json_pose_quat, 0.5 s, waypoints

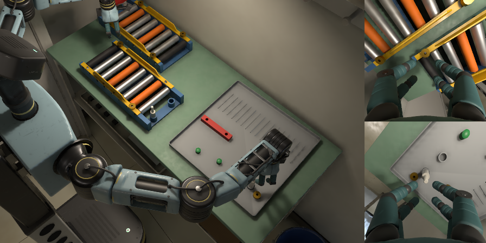R 530 -492 113, 0 0 -100, 62 78 0, 27, tips 19 -22 131, 19 21 130, -19 21 131, -19 -21 131. L 562 354 155, 0 0 -100, -53 -85 0, 34, tips 19 25 131, 19 -25 131, -19 -24 131, -19 24 131. Base. Camera -17 -666 1264, 37 38 -85, 72 -69 0
{"right": {"position": [0.530, -0.492, 0.113], "rotation": [0.000, -0.330, -0.944, -0.002], "gripper": 0.027, "thumb": [0.019, -0.022, 0.131], "index": [0.019, 0.021, 0.130], "middle": [-0.019, 0.021, 0.131], "ring": [-0.019, -0.021, 0.131]}, "left": {"position": [0.562, 0.354, 0.155], "rotation": [0.002, -0.962, 0.274, 0.001], "gripper": 0.034, "thumb": [0.019, 0.025, 0.131], "index": [0.019, -0.025, 0.131], "middle": [-0.019, -0.024, 0.131], "ring": [-0.019, 0.024, 0.131]}, "base": [0.000, 0.000, 0.000]}

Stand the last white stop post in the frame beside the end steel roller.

{"right": {"position": [0.529, -0.490, 0.070], "thumb": [0.019, -0.021, 0.131], "index": [0.019, 0.022, 0.130]}, "left": {"middle": [-0.019, -0.025, 0.131], "ring": [-0.019, 0.025, 0.131]}}
